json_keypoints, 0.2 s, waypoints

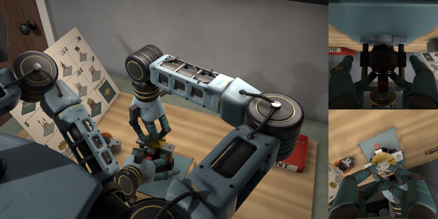R 438 -73 190, 0 0 -100, -43 -90 0, 22, tips 19 -19 129, 19 19 130, -19 5 126, -19 -5 126. L 441 -80 100, 89 -5 -45, 6 100 -1, 112, tips 19 64 132, 19 -71 129, -19 -17 131, -19 17 131. Base. Camera -116 -324 780, 72 27 -64, 34 -94 -1
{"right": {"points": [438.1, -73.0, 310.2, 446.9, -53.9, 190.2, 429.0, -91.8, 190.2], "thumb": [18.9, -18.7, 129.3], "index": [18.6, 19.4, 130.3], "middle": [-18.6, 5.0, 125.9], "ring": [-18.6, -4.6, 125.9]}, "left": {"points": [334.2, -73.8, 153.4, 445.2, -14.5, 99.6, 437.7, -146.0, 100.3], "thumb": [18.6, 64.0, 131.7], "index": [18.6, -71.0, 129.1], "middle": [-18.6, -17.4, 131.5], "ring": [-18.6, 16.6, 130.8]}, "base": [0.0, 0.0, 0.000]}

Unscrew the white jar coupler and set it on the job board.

{"right": {"points": [444.8, -67.8, 307.4, 463.2, -51.7, 187.4, 426.3, -83.6, 187.4], "thumb": [19.0, -22.8, 129.9], "index": [18.6, 24.0, 130.4], "middle": [-18.6, 8.6, 126.2], "ring": [-18.6, -8.2, 126.2]}, "left": {"points": [335.3, -73.6, 150.1, 445.9, -14.3, 95.6, 437.9, -145.7, 95.2], "thumb": [18.9, 64.0, 131.3], "index": [18.6, -71.1, 129.0], "middle": [-18.6, 0.1, 124.7], "ring": [-18.6, -0.3, 124.6]}, "base": [-0.4, -0.5, 0.000]}
